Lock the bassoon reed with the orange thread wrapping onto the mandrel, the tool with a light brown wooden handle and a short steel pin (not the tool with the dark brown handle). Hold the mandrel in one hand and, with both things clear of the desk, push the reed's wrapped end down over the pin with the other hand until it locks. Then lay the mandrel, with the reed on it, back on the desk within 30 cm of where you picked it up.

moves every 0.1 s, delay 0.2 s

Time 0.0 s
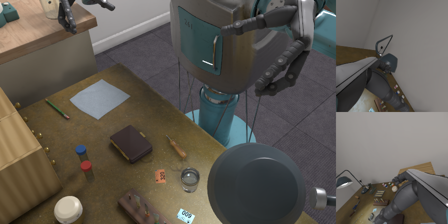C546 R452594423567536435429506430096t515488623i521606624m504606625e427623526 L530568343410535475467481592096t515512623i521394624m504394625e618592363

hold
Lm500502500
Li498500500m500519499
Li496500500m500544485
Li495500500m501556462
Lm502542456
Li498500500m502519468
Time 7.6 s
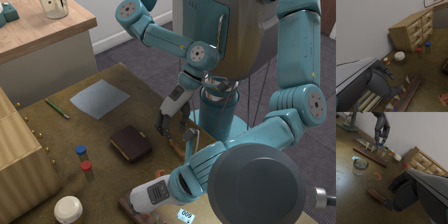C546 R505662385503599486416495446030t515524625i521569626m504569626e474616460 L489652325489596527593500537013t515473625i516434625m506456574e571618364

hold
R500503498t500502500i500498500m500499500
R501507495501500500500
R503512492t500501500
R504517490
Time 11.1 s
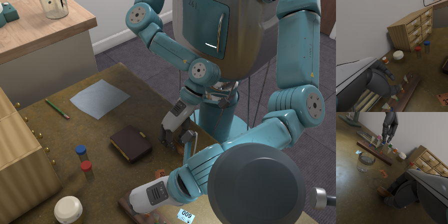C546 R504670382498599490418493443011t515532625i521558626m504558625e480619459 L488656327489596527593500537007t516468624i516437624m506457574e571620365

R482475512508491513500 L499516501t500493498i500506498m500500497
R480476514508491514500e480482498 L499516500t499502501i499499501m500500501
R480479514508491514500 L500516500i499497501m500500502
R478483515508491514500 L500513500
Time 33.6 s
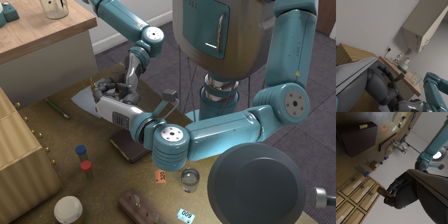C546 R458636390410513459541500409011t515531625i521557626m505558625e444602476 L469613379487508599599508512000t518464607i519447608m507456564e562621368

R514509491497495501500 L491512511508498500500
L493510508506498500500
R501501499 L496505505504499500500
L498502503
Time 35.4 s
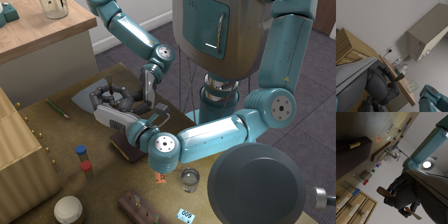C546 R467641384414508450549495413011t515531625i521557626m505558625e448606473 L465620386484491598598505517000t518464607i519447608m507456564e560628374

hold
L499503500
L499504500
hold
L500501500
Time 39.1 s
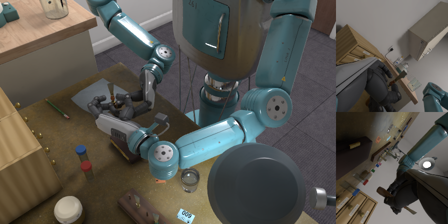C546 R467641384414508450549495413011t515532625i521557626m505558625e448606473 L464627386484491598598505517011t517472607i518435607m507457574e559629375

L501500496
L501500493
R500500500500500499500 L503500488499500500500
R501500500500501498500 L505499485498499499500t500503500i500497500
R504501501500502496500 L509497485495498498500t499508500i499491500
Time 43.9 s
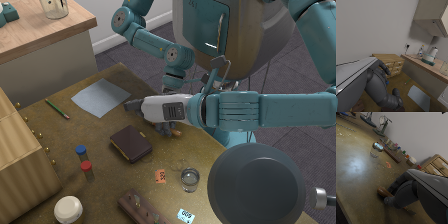C546 R501675397506599491447495415014t515530625i521559626m505559625e466633481 L489614368464553577592507538028t516483607i516423608m507457574e597605360

Rt500494500i500507499m500506500
Rt500489499i500512499m500510500
Rt501489499i500509499
Rt501490500
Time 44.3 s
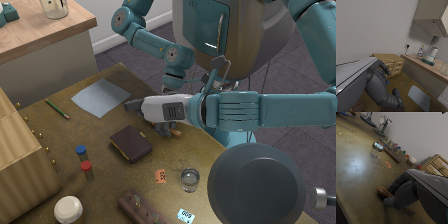C546 R501675397506599491447495415029t515524624i521568625m505567625e466633481 L489614368464553577592507538028t516483607i516423608m507457574e597605360

Rt501494500
Rt500497500
hold
Rt500500501
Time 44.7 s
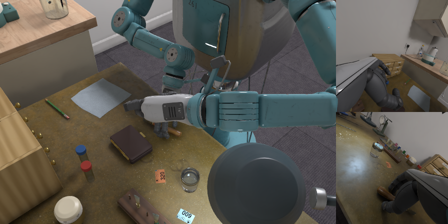C546 R501675397506599491447496415038t515518624i521570625m505570625e466633481 L489614368464553577592507538028t516483607i516423608m507457574e597605360

Rt500501500
Rt500502500
R500500500t500502500
R500498500t500503500
R500494500
R500488500t500503500
R501482501t500498500i500505500m499505500e495493496
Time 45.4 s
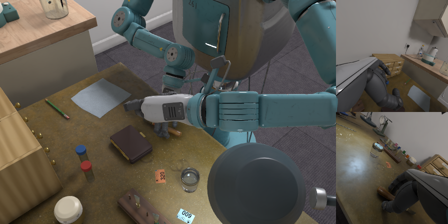C546 R501674397506599491447496415035t516520624i521570625m505570625e466633481 L489614368464553577592507538028t516483607i516423608m507457574e597605360

R501476503t500496500i500506500m499507500e494492494
R502471504e495492494
R503468506e496492493
R504466507e497491492
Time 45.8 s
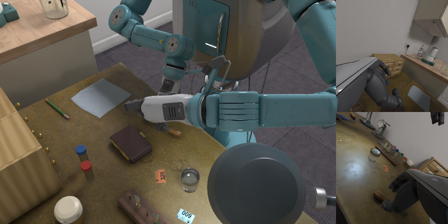C546 R501664399506599491447495415043t515518624i521576625m504576625e464630479 L489615368464553577592507538028t516483607i516423608m507457574e597605360

R503469507e498491492
R503473506e498492493
R502481504e497492493
R501488502e496491494
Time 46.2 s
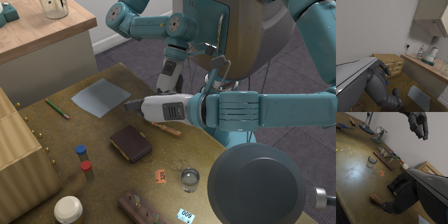C546 R503650402506599490447495415045t515517624i521576625m504577625e462627476 L489614368464553577592507538028t516483607i516423608m507457574e597605360

R501494501
hold
hold
hold
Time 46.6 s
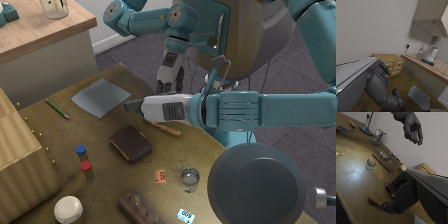C546 R503647402506599491447495415045t515517624i521576625m504577625e461624474 L489614368464553577592507538028t516483607i516423608m507457574e597605360

hold
hold
hold
hold
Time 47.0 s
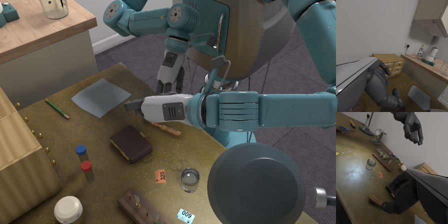C546 R503647402506599491447495415045t515517624i521576625m504577625e462624474 L489614368464553577592507538028t516483607i516423608m507457574e597605360

hold
hold
hold
hold
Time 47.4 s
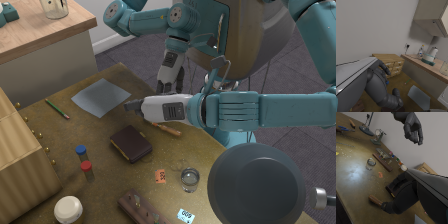C546 R503647402506599491447495415045t515517624i521576625m504577625e462624474 L489614368464553577592507538028t516483607i516423608m507457574e597605360

done
